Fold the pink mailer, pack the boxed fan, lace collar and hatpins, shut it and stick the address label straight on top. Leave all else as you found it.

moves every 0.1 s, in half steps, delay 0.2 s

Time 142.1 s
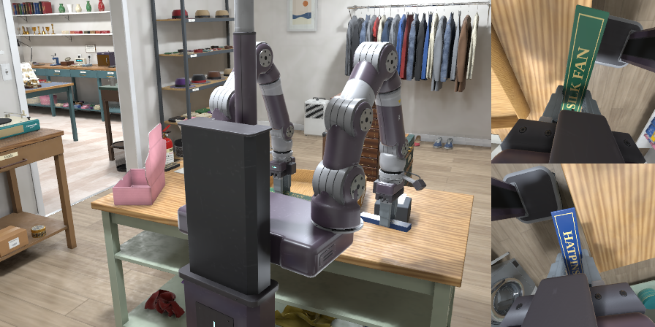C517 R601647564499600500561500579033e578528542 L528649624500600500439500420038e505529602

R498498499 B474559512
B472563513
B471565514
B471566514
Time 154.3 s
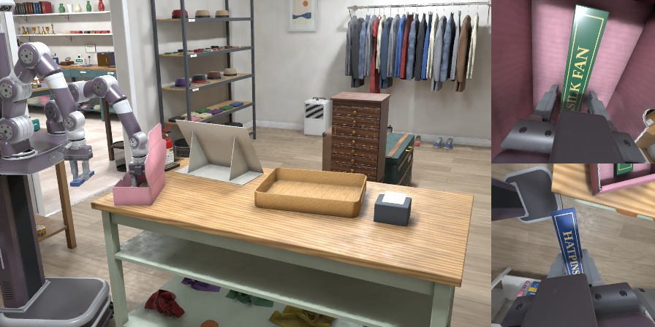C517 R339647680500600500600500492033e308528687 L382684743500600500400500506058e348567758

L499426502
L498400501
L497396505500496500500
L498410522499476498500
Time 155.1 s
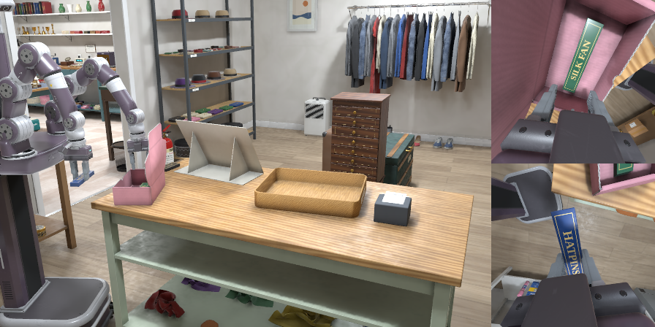C517 R339647680500600500600500492033e308528687 L382658748504600499401503484075e339548765

L498498562496434491500
L497498564498434491500
L498500562498434493500
L498500562496432491500
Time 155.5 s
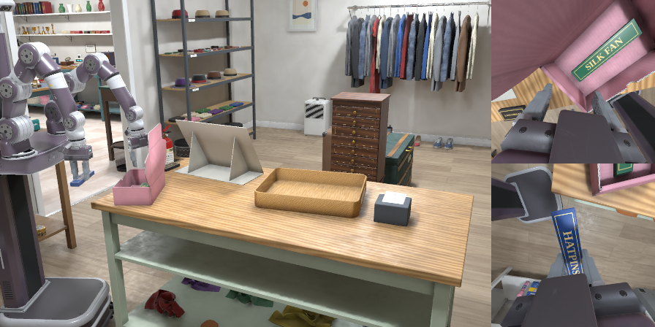C517 R339647680500600500600500492033e308528687 L382658761510599500420508440078e337544772

L498500562496432491500
L497498564498434491500
L497498564498434491500
L498500562498434491500
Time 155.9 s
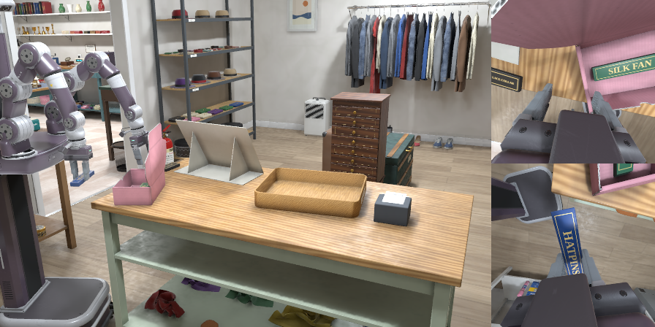C517 R339647680500600500600500492033e308528687 L382658774516599504459510409078e336543778

L498500562498434491500
L497500564498434491500
L499498566498432491500
L502502569498432491500
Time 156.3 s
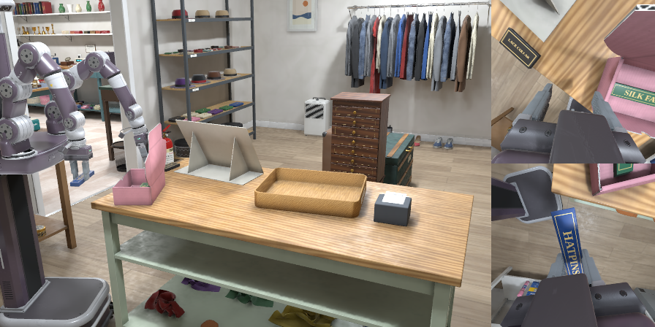C517 R339647680500600500600500492033e308528687 L382659786518598510506509401078e335542783

L509508575499434489500
L523520585498440491500
L535530592498444491500
L546540591500454494500
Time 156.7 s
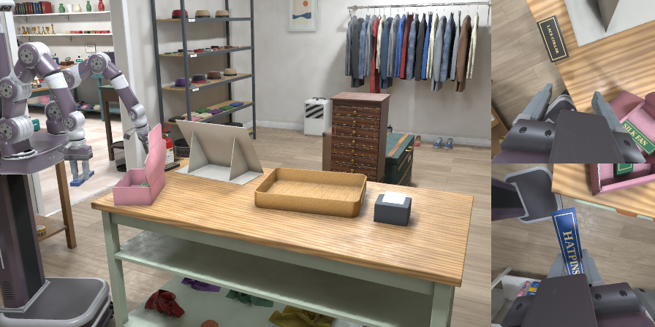C517 R339647680500600500600500492033e308528687 L383660801518597517552506415078e335545789

L550544590500460494500
L553544589500466494500
L548540581500468494500
L532524552502480494500
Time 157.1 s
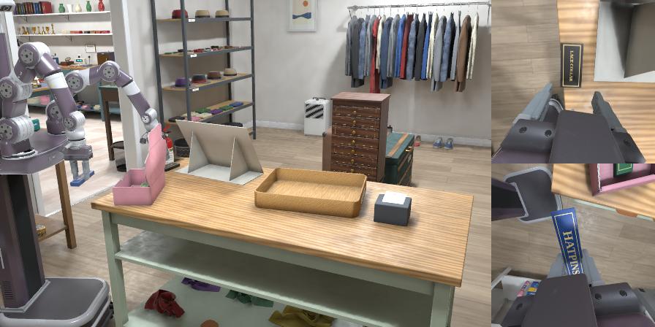C517 R339647680500600500600500492033e308528687 L393669820515597521577502436078e343555799

L511508522
hold
hold
L501496498500500500500
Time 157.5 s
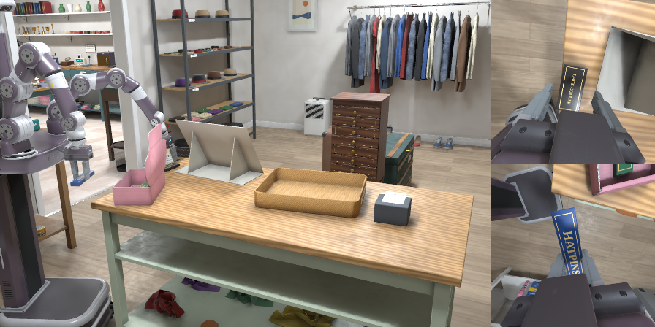C517 R339647680500600500600500492033e308528687 L399674829515596523584500446078e348564805

hold
L500512500
Re498500499 L496534501500502500500e515522506
L496548501500504500500
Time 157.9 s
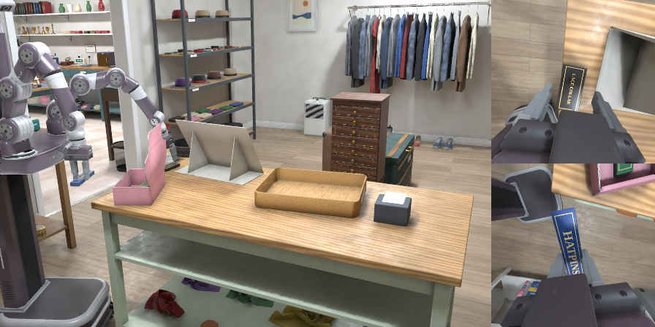C517 R339647680500600500600500492033e308528687 L399674829515596523584500446078e348564805

L496548501
L498532499
L496514499
hold
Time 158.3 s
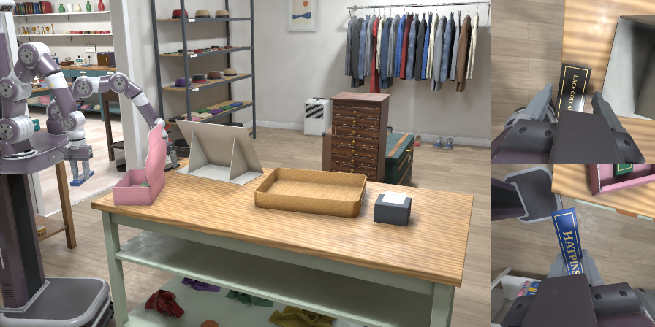C517 R339647680500600500600500492033e308528687 L398683829515596523583500444078e351570806

hold
L498498499501500498460
L500498500500500500460
L500496500500500500460
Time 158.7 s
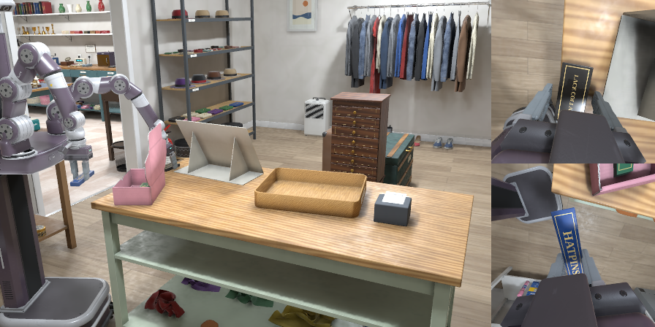C517 R339647680500600500600500492033e308528687 L398684829515596523583500444078e351571807

L498498499500500500490
L498498499500500500490
L498498499500500500490
L497488497500500500490
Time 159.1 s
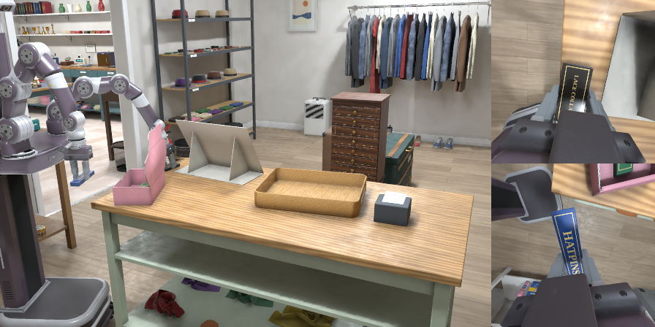C517 R339647680500600500600500492033e308528687 L398684829515596523583500445053e351571807

L493472494
L492460490
L490456489
L492466492
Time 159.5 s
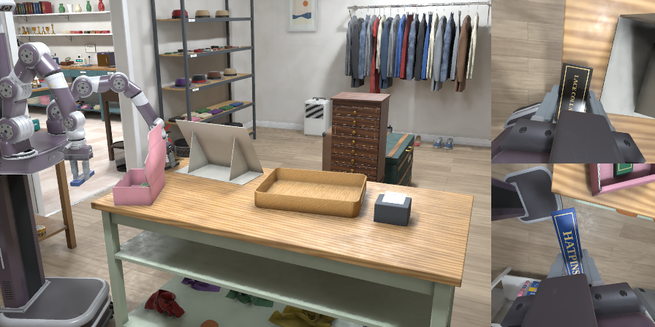C517 R339647680500600500600500492033e308528687 L398682829515596523583500445053e350569806

hold
hold
hold
hold
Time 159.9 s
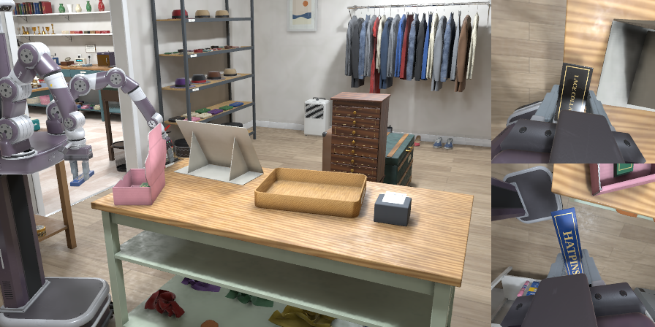C517 R339647680500600500600500492033e308528687 L397676827515596523583500445053e348564805

L499452498
L496410493
L489400470500496500500
L480424443500490500500
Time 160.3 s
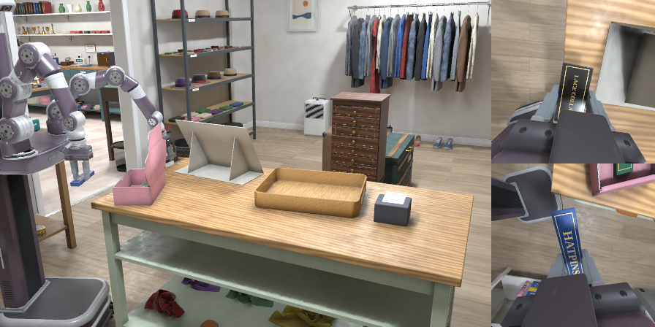C517 R339647680500600500600500492033e308528687 L397670827516596523583500444053e347562804

L475452417500486500500
L471480401498484501500
L468496396498482501500
L467498394498482501500
